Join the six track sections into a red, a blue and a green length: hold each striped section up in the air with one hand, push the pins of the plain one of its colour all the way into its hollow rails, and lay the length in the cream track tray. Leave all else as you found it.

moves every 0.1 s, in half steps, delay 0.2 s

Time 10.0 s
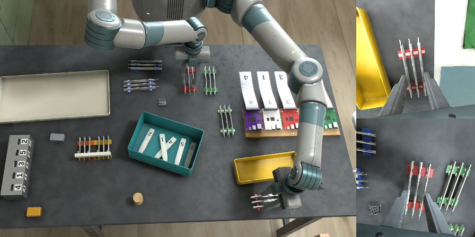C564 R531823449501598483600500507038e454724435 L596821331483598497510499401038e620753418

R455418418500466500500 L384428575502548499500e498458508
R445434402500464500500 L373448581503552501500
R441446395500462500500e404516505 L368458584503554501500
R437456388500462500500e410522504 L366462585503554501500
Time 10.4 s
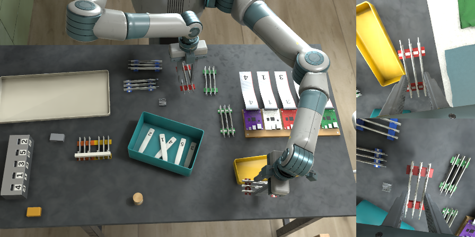C564 R525808438504599483597500524038e438722437 L580806340483599501486499401038e621745420

R439460387497460499500 L366464587503554501500
R445464386497462499500 L366464587501552502500
R453466386497462499500 L367466589501552502500
R467470392498464501500 L376472588501550502500
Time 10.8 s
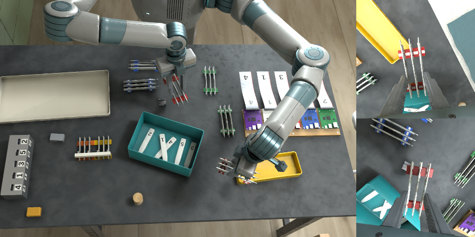C564 R515800419508599486589499545038e424726437 L559800354485599507456500410038e617741418

R484476401498468501500 L386478587503548501500
R504482419498474501500 L413486574502538499500
R516490444497480499500 L437490559500528500500
R517494469 L466494536501516502500
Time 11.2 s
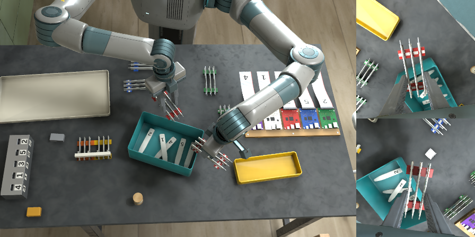C564 R510796401511599488579499562038e422731436 L538795368487599511432500426038e610738416

hold
R503498498498498501500 L493498508
hold
hold
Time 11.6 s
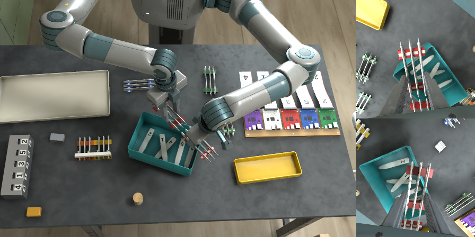C564 R512795395512598488574499567038e425732435 L533795373488599512426500433038e609738415

R499498503
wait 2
R501496502
R504496502497502499500
R504496502
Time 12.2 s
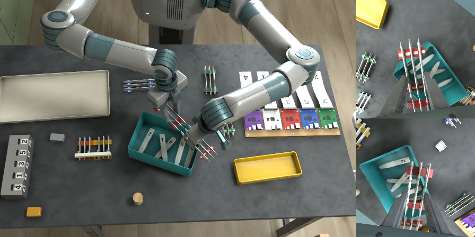C564 R513795395512599488574500567038e426732435 L533795374488598513426500433038e609738415

hold
R499496503500500500500
hold
hold
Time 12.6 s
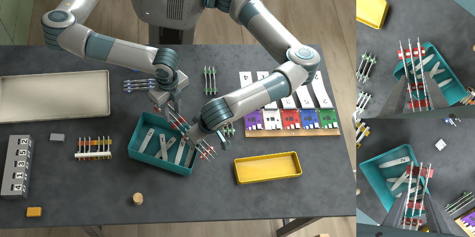C564 R513795395512598486575500567038e426731435 L533795374488598513426500433038e609738415

R499498503
hold
R500498500
R502498499
R503498498
R505498497
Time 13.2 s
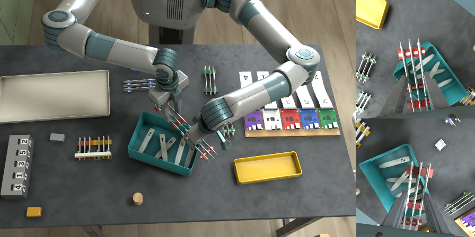C564 R513795395512598487574500567038e426731435 L533795374488598513426500433038e609738415

R506498494
R507498492499500498500
R510498490
R512498489496500498500 L496496505503500501500
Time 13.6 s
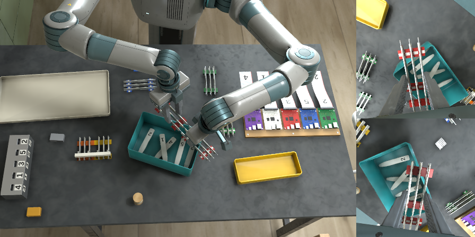C564 R514795394511599487575500567038e428731434 L533795374488598513426500433038e609738415

R514496485e517500497 L494496506504500502500
R516496484495500496500
R516496484 L492498509505500504500
R516498484
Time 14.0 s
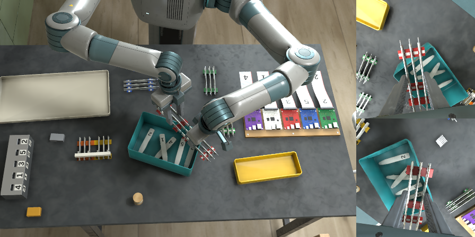C564 R516795392512598487575500567038e430731434 L533795373488599513426500433038e609738415

hold
R506496494
R498496504496500498500 L487496514501502502500
R491496512499500498500 L487496514500502500500
